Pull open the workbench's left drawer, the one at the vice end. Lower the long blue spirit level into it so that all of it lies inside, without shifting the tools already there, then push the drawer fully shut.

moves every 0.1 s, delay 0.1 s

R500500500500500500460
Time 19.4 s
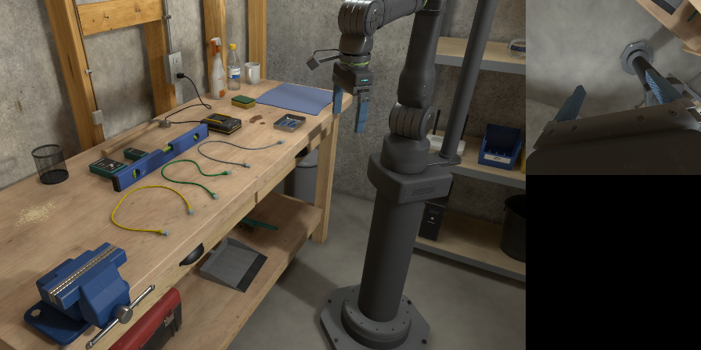C530 R550591476500600500474500597110

R498503500501499501460
R494509499503498503460
R486518497506497505500
R479528496509495508500
R474534496511493510460
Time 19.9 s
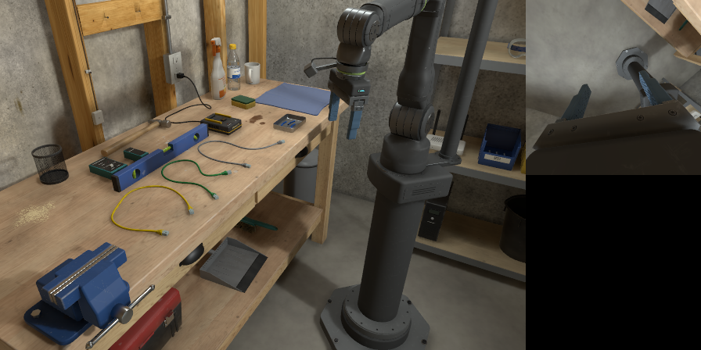C530 R545596475494600507471492595078

R472536495512492512460
R471537495512492512460
R472535496512492512470
R471537495513492512500
R472536494512492512500
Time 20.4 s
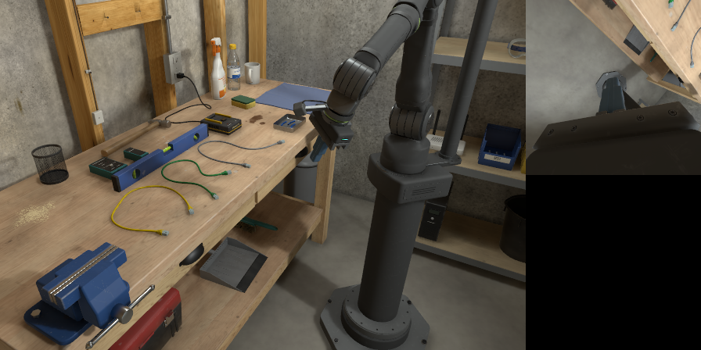C530 R528619472469591529462460583000

R472535494512492512500
R472534494512492512500
R471536494512492512500
R472534494512492512500
R472535493512492512500
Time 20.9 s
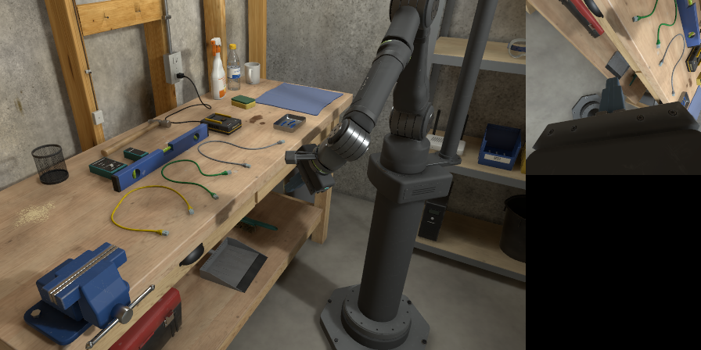C530 R514636470448575541462436567000

R472534493512493512500
R472534493512492512500
R473533493512492511500
R472534493512492512500
R472534493512492512500
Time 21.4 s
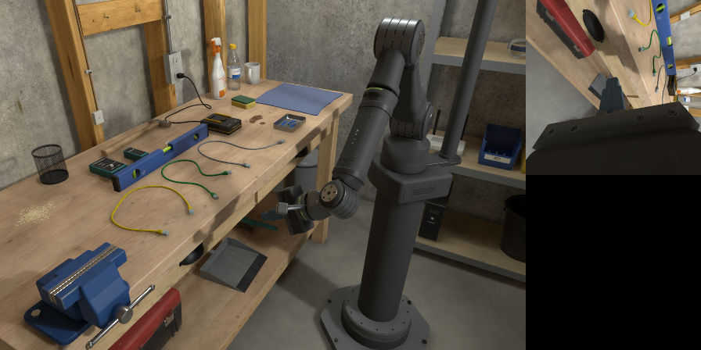C530 R499655466428551547469416544000

R473534492512492512500
R473533492512492512500
R473533492512492512500
R473533492512492512500
R473533492512492511500
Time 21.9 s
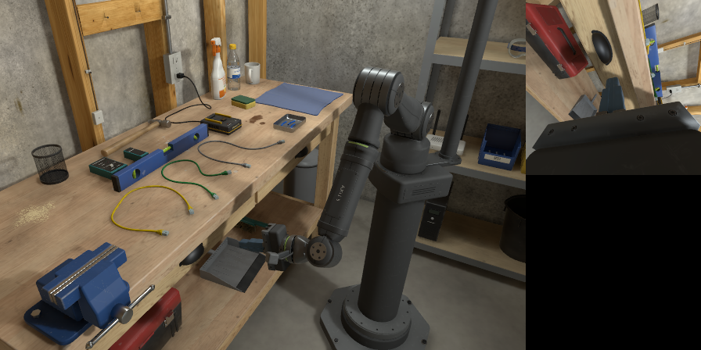C530 R482676461411519542487402516000

R475531492512493511500
R480526493510494509500
R486517496506496506500
R492508498503498504500
R497503499
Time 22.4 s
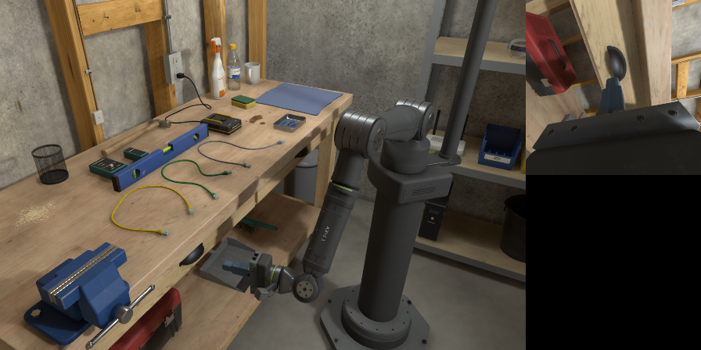C530 R473688458407501536499400501000

hold
hold
R499500501501499500500
R495502502502498503500
R490504505504497506500
R484507508506496509500
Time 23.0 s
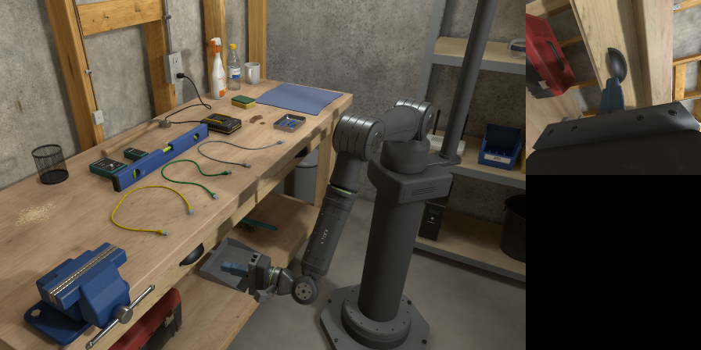C530 R472688458406498534502400499000

R480509510508494512500
R478509510509493513500
R478508511509494512500
R480507511507495510500
R482504510504497507500
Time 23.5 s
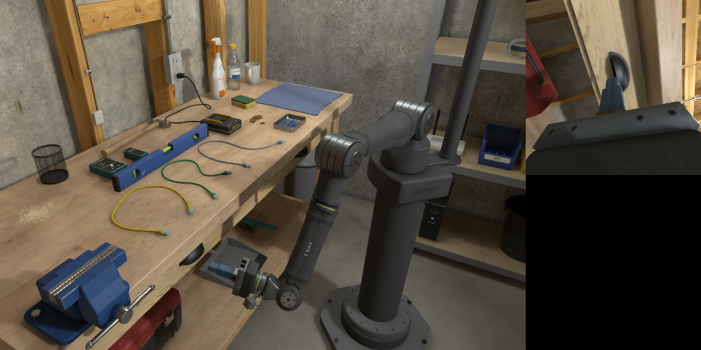C530 R461693463406474523523404485000

R483500509502498503500
R486496507
R491492505
R497491502
R499492501
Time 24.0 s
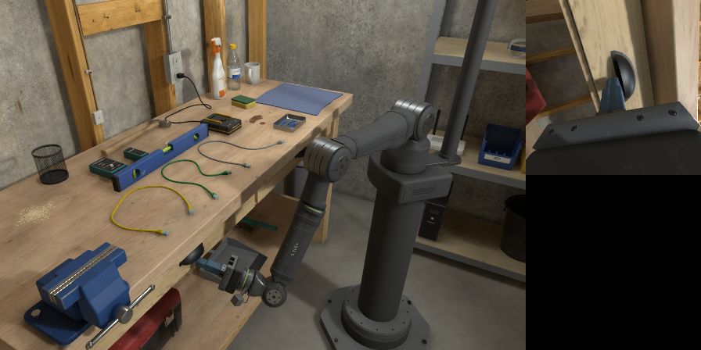C530 R453691468407467518529406482000

R500493500
R502494498
R505494497
R510494494
R517494490
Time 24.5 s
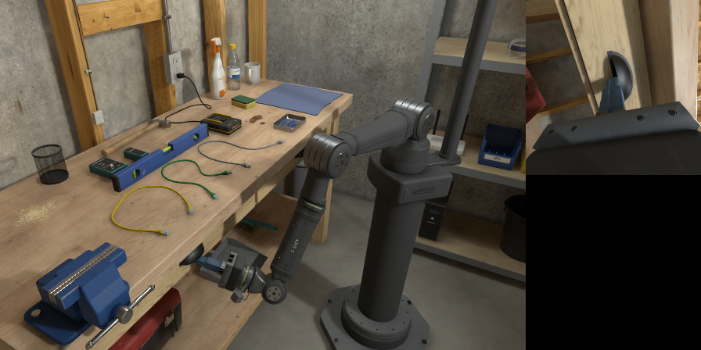C530 R453691468407469518528406483000

R525494485
R531494482
R538494478
R544494474
R547494472
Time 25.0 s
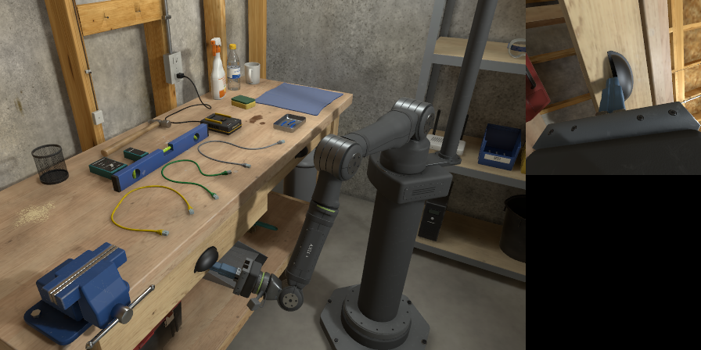C530 R468691459407470519527405483000

R547494472
R548494471
R549494471
R548494471
R549494470
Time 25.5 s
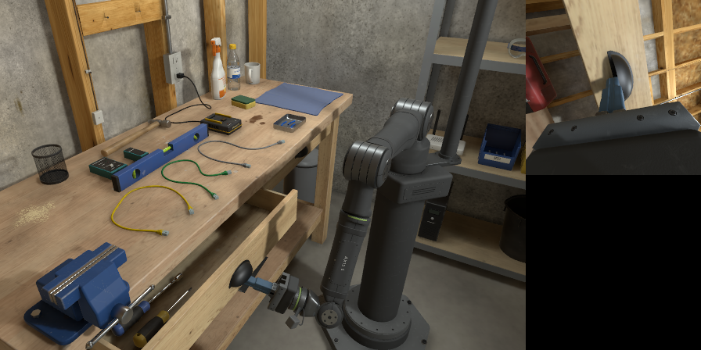C530 R490691447407469519528405483000

R548494470
R549494470
R548493470
R546493471
R540493474
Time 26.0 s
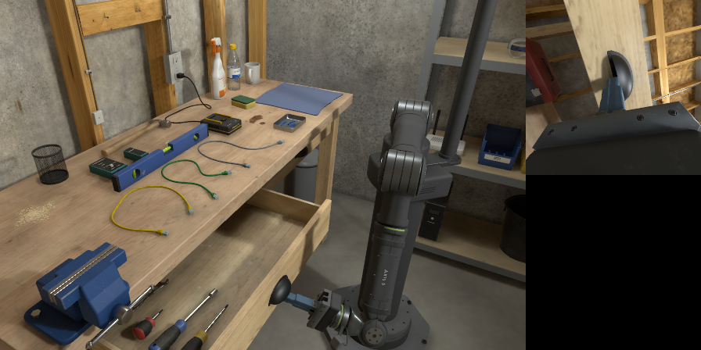C530 R517691431407469519528405483000

R534493478
R524493484
R515493489
R507493493
R504493495
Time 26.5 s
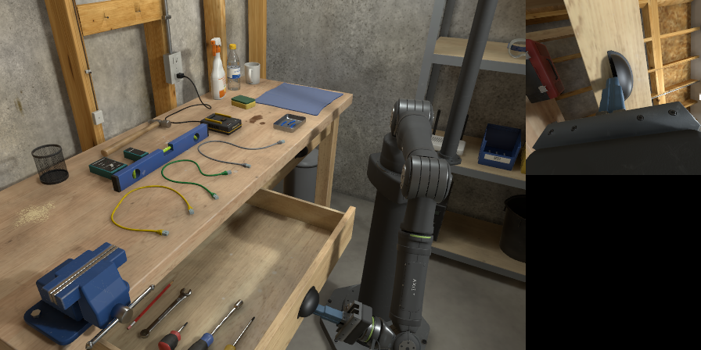C530 R530691424407469519528405483000

hold
hold
R504500495
R507505493
R518509488
R525505486500500500540
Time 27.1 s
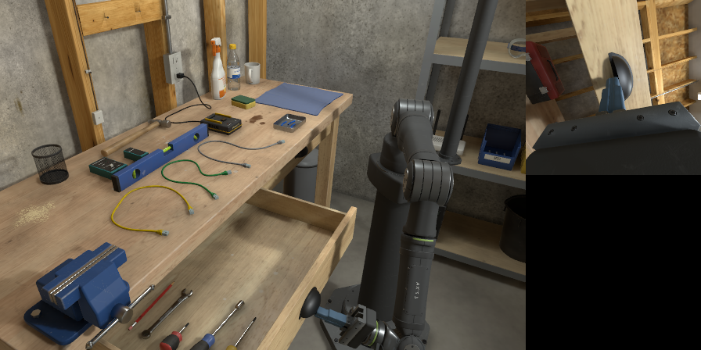C530 R532692421407468519529406483000

R523486487498502495540
R513466493495503489540
R505455498493503486540
R499454502493504484536
R497453503493505484500
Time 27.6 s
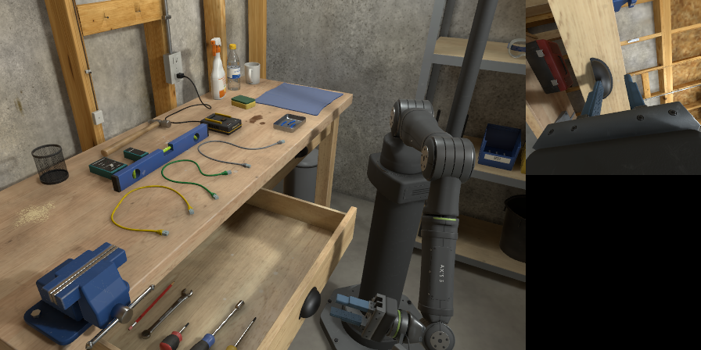C530 R540678417404485524513401490050

R497452503492505484500
R496453504492504484500
R495452505492504483500
R493454507493505484500
R491454511493505484500
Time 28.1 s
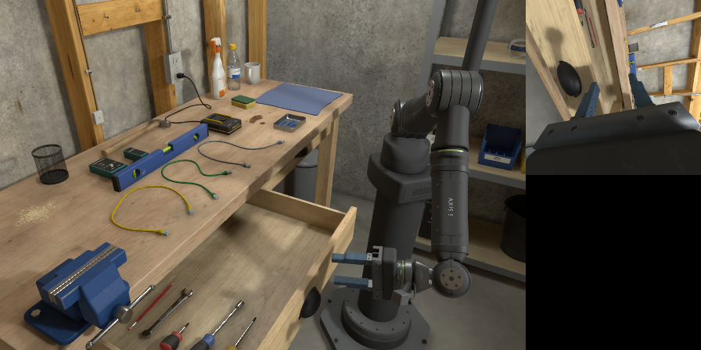C530 R537650420408522532479403506054

R487456515492505484500
R484462520493504484500
R479466526493504484500
R476473530492505484500
R473483534492505484500
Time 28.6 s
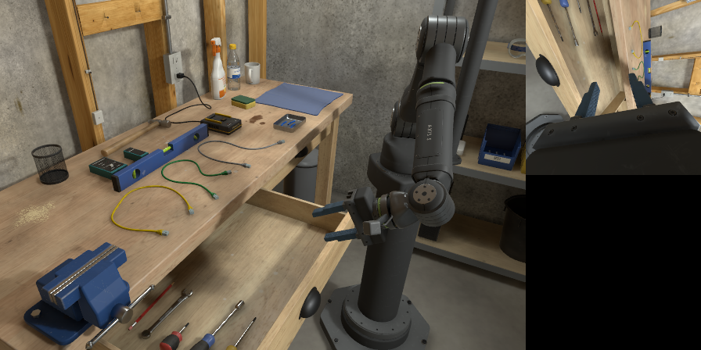C530 R528630432423554534451416523054

R470489537493504484500
R470496538493504484500
R469501539492504484500
R469503539492504484500
R469502540493504484500
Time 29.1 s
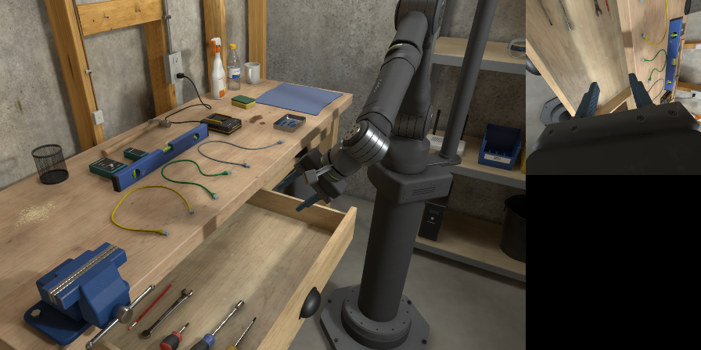C530 R513627451443577529433436537054

R470501538495503487500
R469501538496502491500
R468501539496501493500
R467501541496500494500
R468501539497500495500
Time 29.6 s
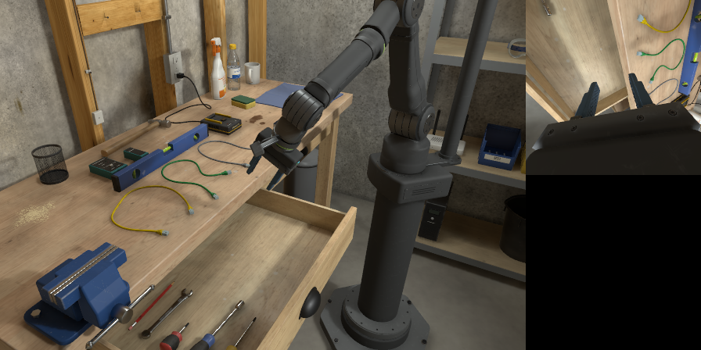C530 R494628475462590522422456545054

R467501539498500495500
R467500539497500495500
R467500540497500495500
R469500538497500495500
R467501540497500494500
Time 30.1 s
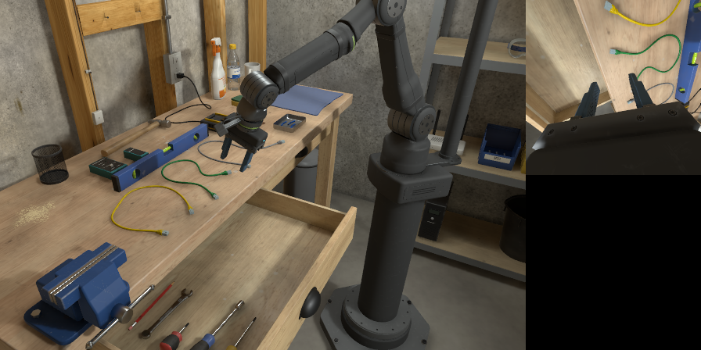C530 R476629497472594517418467548054

R467501540497500494500
R467501540497500495500
R468500539497500495500
R467500539497500495500
R466501540497500495500
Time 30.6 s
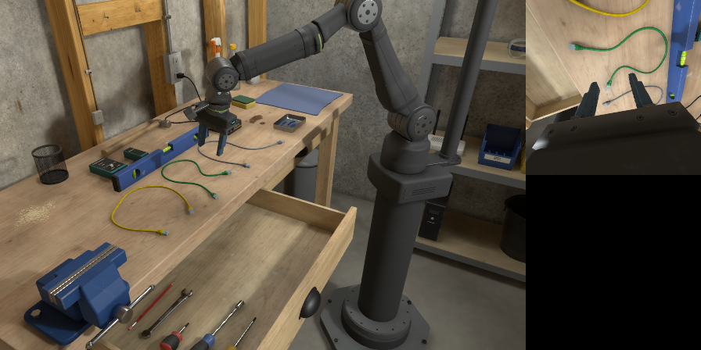C530 R460629517481598511416478549054

R467501540497500495500
R467500540497500494500
R468500538498500495500
R467501540497500495500
R468501539497500495500
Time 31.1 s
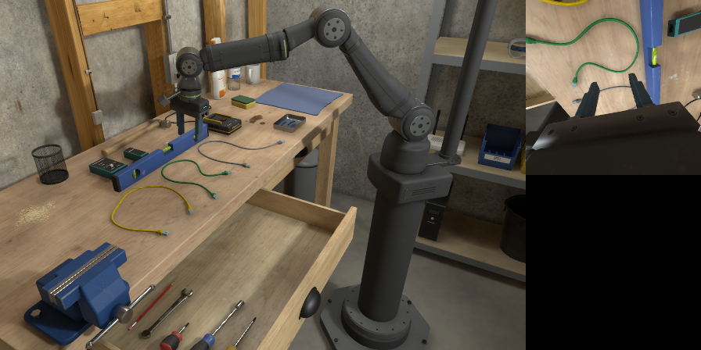C530 R442629539492600505414490550054

R470500536498500495500
R473500533498500496500
R480501524498500497500
R488501514499500498500
R495500506
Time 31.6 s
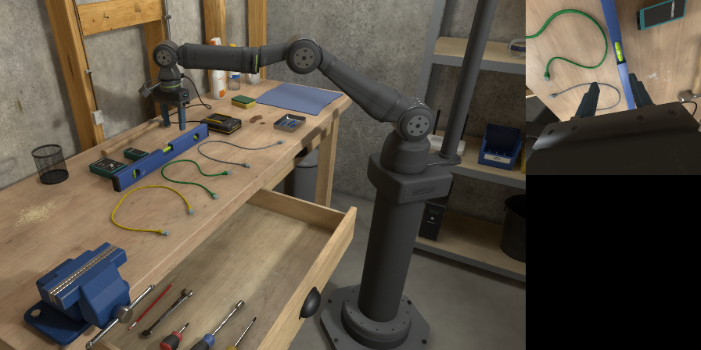C530 R428629557500600500413500550054

hold
hold
R499500500
hold
hold
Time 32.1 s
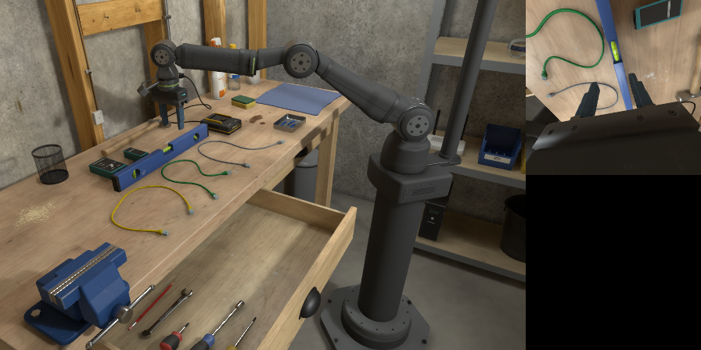C530 R427629557500600500413500550054

R498505500
R496512501
R494520502499499500500
R494524503
R496523502
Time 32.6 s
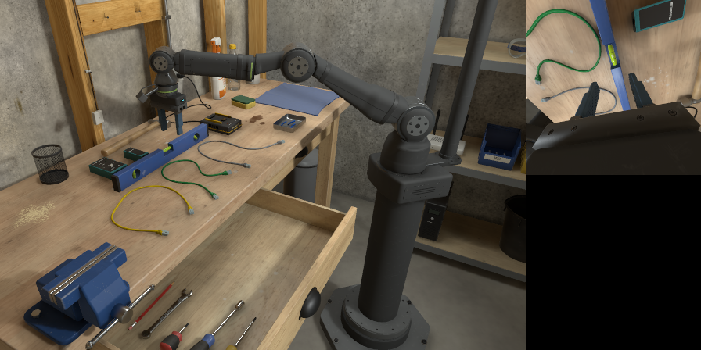C530 R426635558500600500413500549054

R498521501
R499519501
R499518501
R500518500
R500518500
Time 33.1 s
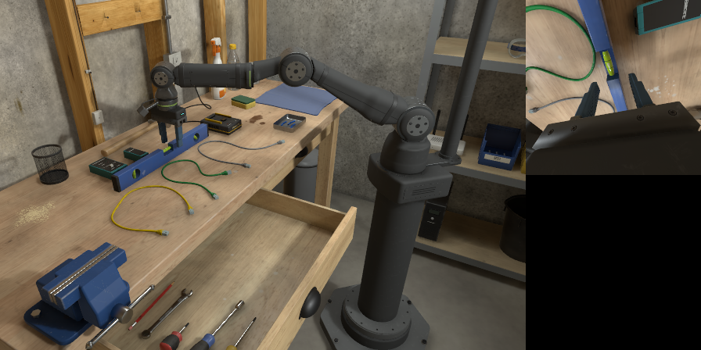C530 R425647559500600500413500549054

R500515500
R500513500
R500507500
R500502500
hold
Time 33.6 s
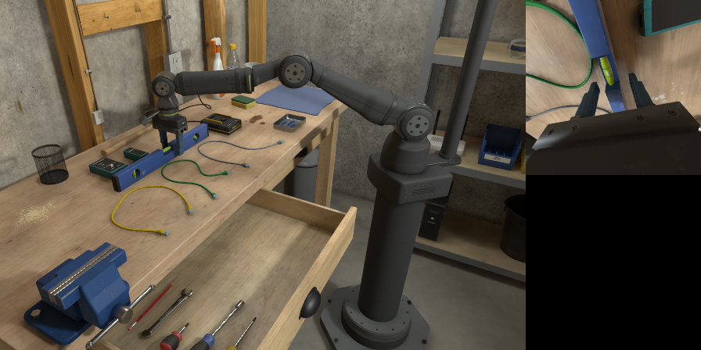C530 R425653559500600500413500549054

R500500500500500500460
R500500500500500500460
R500500500500500500460
hold
R500500500500500500464
hold
R500497500
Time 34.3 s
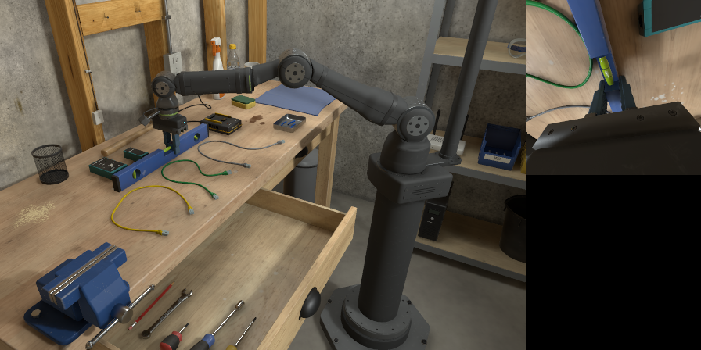C530 R425653559500600500413500549022

R500493500
R501484499
R504474497
R512466493
R522465488
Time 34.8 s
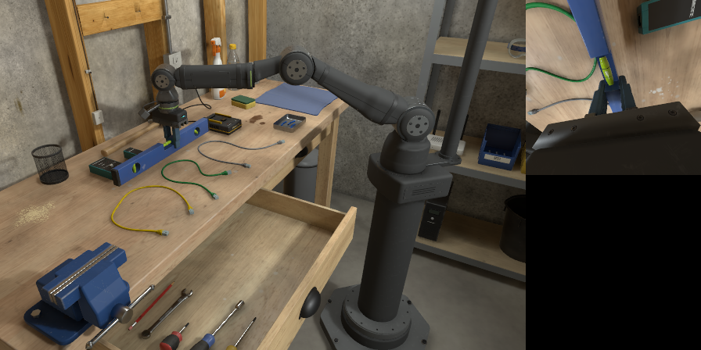C530 R426645558500600500413500549022

R526471485
R526477485
R522483488
R514488493
R508493496
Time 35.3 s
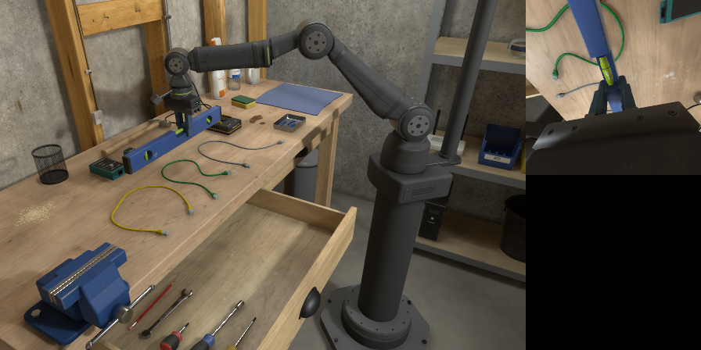C530 R439633551500600500413500549022

hold
R500498499
hold
hold
R504499496
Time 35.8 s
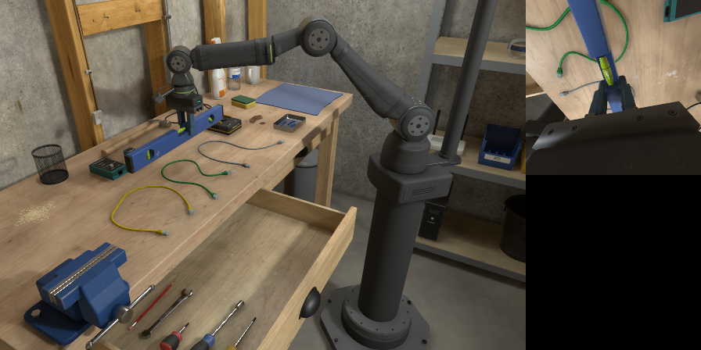C530 R440632550500600500413500549022

R509499489
R517498479500502501500
R524498471500503500500
R530497464499503500500
R532499461499503500500
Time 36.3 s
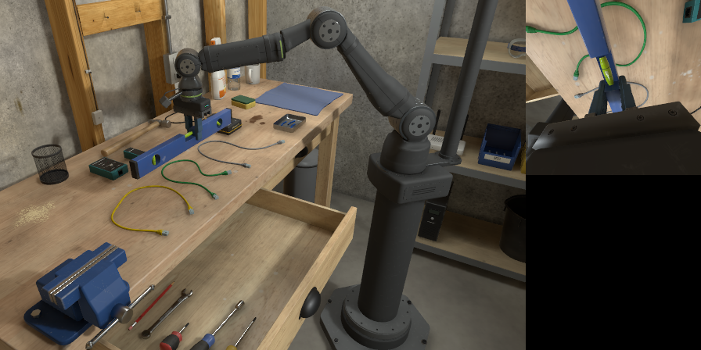C530 R449632539500600500415500552022

R533498460500503500500
R532499461500503500500
R533498461499503500500
R534498459499503500500
R533498460499503500500
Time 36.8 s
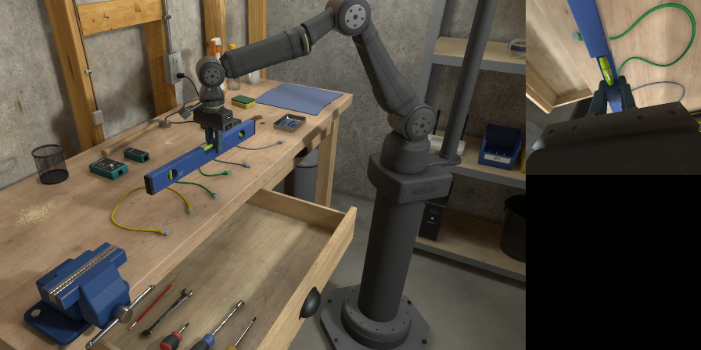C530 R469632515500600500419500558022

R532499460499503500500
R533499459500503500500
R533499460500503500500
R534499460499503500500
R533500460499503500500
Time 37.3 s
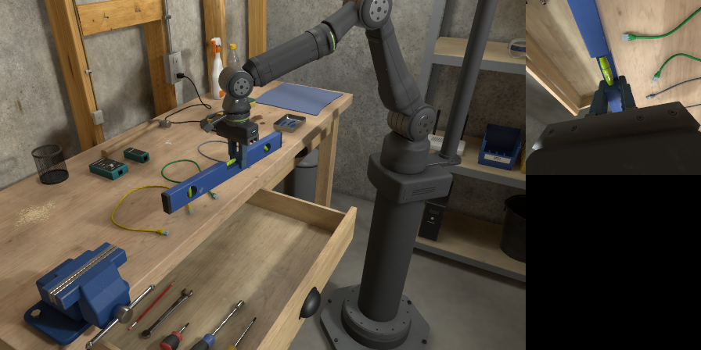C530 R487632492500600500423499563022

R532503460499503500500
R532507461499503499500
R530516464499503500500
R525526469500503500500
R515537482500503500500
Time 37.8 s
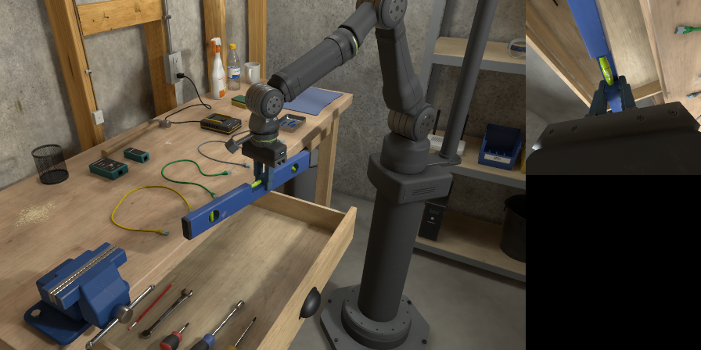C530 R502638474500600500427500568022

R506546493499503500500
R501548500
R499547500500500500500
R499547501
R500546500
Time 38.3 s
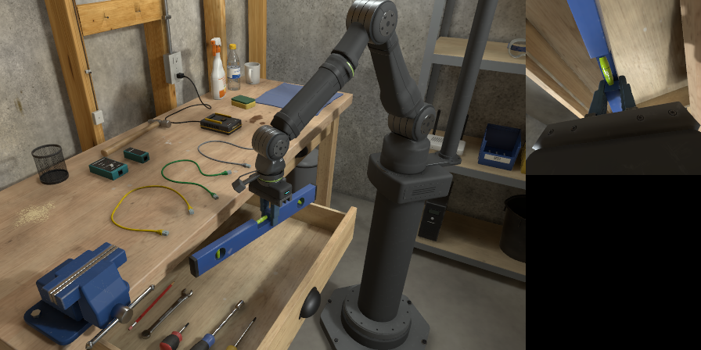C530 R504666470500600500429500570022

R500544500
R501542500
R500534501
R500524500
R500517500
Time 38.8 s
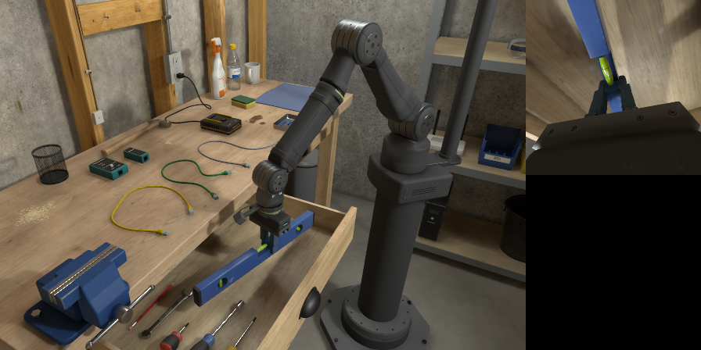C530 R504686471500600500429500570022

R500512500
R500510500
R500508500
R500504500
R500500500
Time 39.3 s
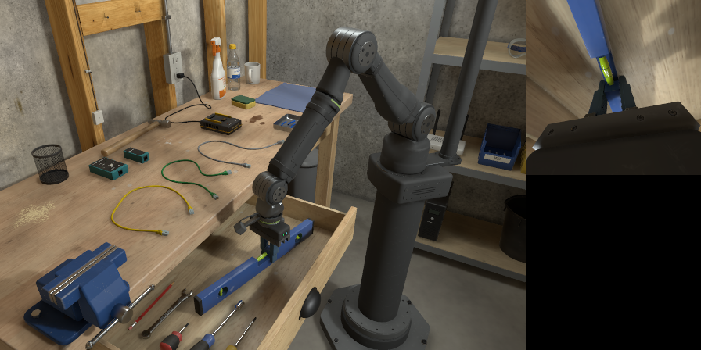C530 R504693470500600500429500570022

hold
hold
R500501500500500500522
hold
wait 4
R500497500
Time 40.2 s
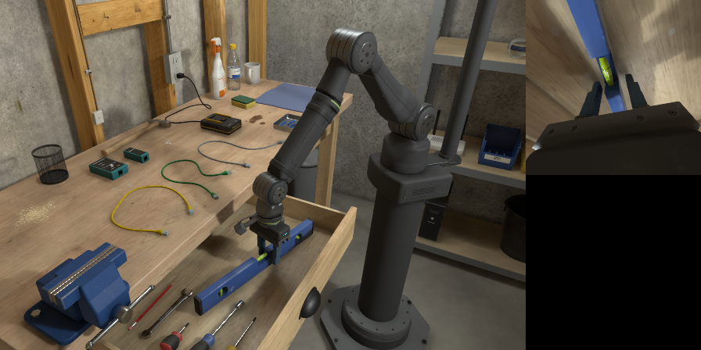C530 R504693470500600500429500570044

R500491500
R500482500
R500471500
R500462500503499503500
R500455499507498509500
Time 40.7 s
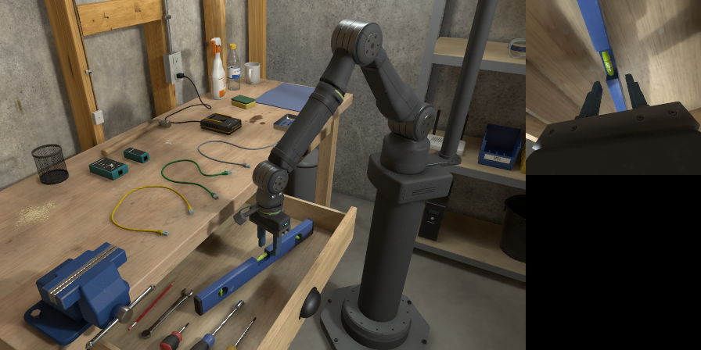C530 R504683470499600500429499570044

R504453494510498513460
R509458486511498514460
R516466477511498515460
R521478471511498514460
R526488465511497514500
